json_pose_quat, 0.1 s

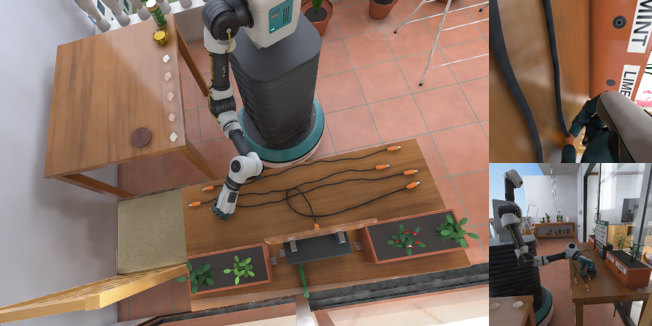R 461 -516 6, -27 -71 -64, 93 -36 0, 2, tips 17 34 106, 18 59 108, 6 43 67, -10 40 60, -21 40 54. Base. Camera 748 -345 1020, -36 1 -93, 46 87 -17
{"arm": {"position": [0.461, -0.516, 0.006], "rotation": [0.239, 0.749, 0.512, -0.347], "gripper": 0.002, "thumb": [0.017, 0.034, 0.106], "index": [0.018, 0.059, 0.108], "middle": [0.006, 0.043, 0.067], "ring": [-0.010, 0.040, 0.060], "little": [-0.021, 0.040, 0.054]}, "base": [0.000, 0.000, 0.000]}

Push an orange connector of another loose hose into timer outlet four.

{"arm": {"position": [0.461, -0.517, 0.013], "rotation": [0.244, 0.745, 0.515, -0.346], "gripper": 0.000, "thumb": [0.021, 0.060, 0.088], "index": [0.024, 0.033, 0.088], "middle": [0.006, 0.043, 0.065], "ring": [-0.010, 0.041, 0.058], "little": [-0.021, 0.040, 0.053]}}
